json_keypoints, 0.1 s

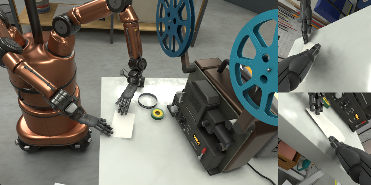R 513 320 741, 5 10 -99, 26 96 11, 25, tips 47 87 62, 23 120 81, 4 130 85, -15 122 82. L 359 484 749, 12 8 -99, -89 46 -7, 24, tips 47 -87 63, 23 -120 82, 4 -128 86, -15 -122 81. Camera 1138 372 1579, -72 15 -68, 10 99 11
{"right": {"points": [506.9, 307.9, 860.6, 506.8, 298.6, 738.9, 518.7, 341.8, 743.9], "thumb": [46.9, 87.4, 62.3], "index": [22.5, 120.4, 81.5], "middle": [3.7, 129.8, 84.8], "ring": [-15.0, 121.6, 81.9]}, "left": {"points": [345.1, 474.7, 867.4, 339.5, 494.6, 747.1, 378.6, 474.4, 750.0], "thumb": [46.7, -87.3, 62.5], "index": [22.8, -119.9, 82.0], "middle": [3.6, -127.9, 86.2], "ring": [-15.0, -121.6, 81.5]}}

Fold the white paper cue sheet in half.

{"right": {"points": [506.8, 308.6, 856.5, 505.9, 298.0, 734.9, 517.8, 341.0, 739.3], "thumb": [46.5, 87.3, 62.4], "index": [22.9, 120.2, 81.8], "middle": [3.7, 130.8, 82.8], "ring": [-15.0, 121.5, 81.3]}, "left": {"points": [351.0, 469.3, 888.0, 344.2, 489.1, 767.9, 382.8, 471.2, 770.3], "thumb": [47.7, -87.2, 62.8], "index": [22.5, -119.7, 82.1], "middle": [4.6, -126.9, 87.2], "ring": [-14.9, -121.3, 81.8]}}
